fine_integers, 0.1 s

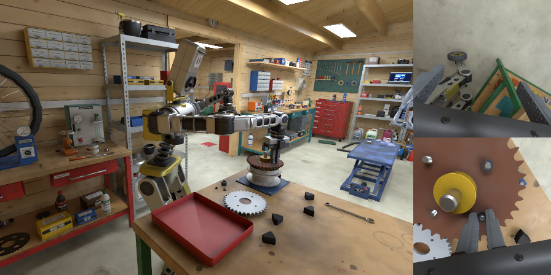R 567 -42 132, 0 0 -100, 83 56 0, 12. L 241 437 213, 0 0 -100, 98 -19 0, 110. Base. Camera 503 -1074 500, -25 93 -26, 96 27 3
56731,-4194,13185,-14652,-27787,-81,1228,24146,43682,21270,-24262,-19927,26,11000,0,0,0

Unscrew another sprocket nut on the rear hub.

56740,-4192,13181,-7359,-30526,-71,28,24129,43666,21251,-24261,-19927,28,11000,-2,-1,-2
